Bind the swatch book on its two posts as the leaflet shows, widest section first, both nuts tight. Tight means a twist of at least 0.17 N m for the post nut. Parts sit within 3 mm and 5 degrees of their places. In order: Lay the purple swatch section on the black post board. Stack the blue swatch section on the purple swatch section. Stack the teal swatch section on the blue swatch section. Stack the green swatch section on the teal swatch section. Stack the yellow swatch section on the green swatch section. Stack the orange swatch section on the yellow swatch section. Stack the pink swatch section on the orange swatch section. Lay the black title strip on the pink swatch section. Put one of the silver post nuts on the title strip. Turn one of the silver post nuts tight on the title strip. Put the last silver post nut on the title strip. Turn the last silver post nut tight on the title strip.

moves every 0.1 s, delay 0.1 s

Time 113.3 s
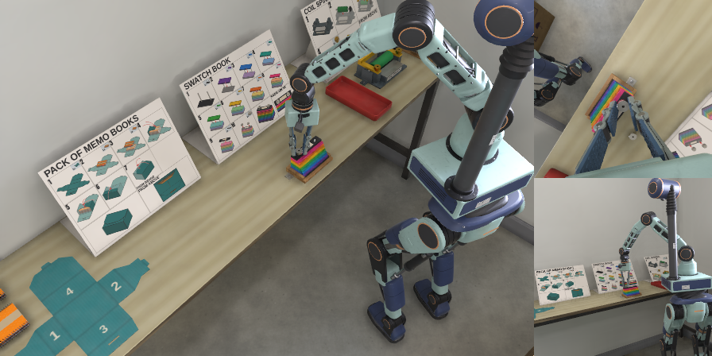C550 R526800536499600499400499501023e586671511

R501503501500558499500
R501503501500560498500
R502503501500559498500
R502504501500558498500
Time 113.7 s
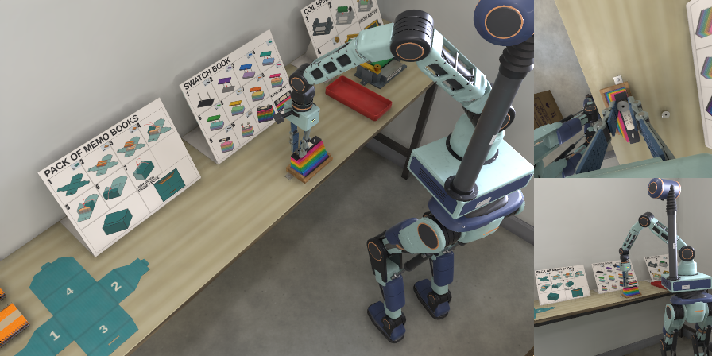C550 R525800536499600500446500584023e583674501

R502504500500555499500
R502504500500545498500
R502504500500531498510
R502504500500513499500
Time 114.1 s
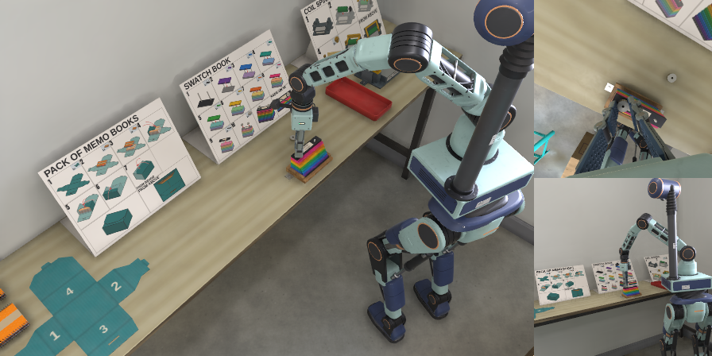C550 R525800536499600500507500600023e582677495

hold
hold
R501501500500491499500
R501501500500477500500
